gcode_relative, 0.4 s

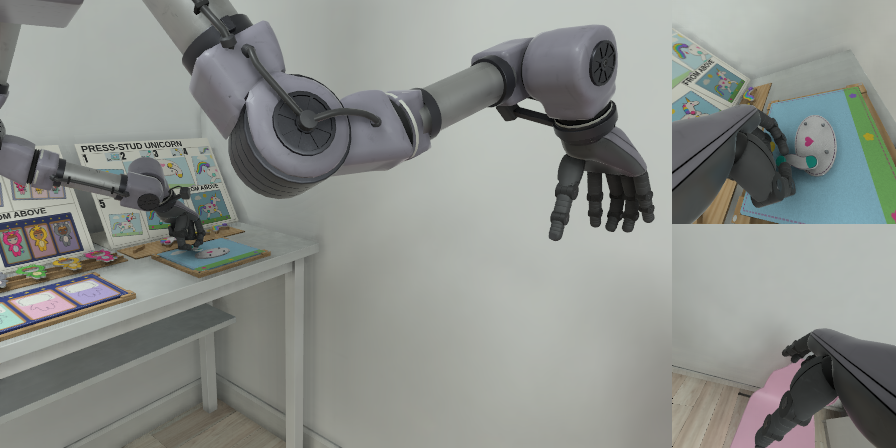R 592 -425 995, 0 0 -100, 100 0 0, 96, tips 15 -12 123, 26 105 124, 5 106 125, -16 106 122, -40 102 103. L 311 380 782, 9 -17 -98, -70 -71 6, 3, tips 15 -31 109, 22 -56 110, 5 -43 69, -11 -40 62, -27 -38 56. Base. Camera -8 -731 1143, 54 80 -25, 83 -56 2

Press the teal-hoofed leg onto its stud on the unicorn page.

T2 G91 G1 X-0.3 Y0.2 Z6.8 A0.0 B0.0 C0.0 S0.1
T2 M100 (middle) 0.0 -0.1 -3.2
T2 M100 (ring) -0.1 -0.5 -3.2
T2 M100 (little) 0.0 -0.5 -2.0
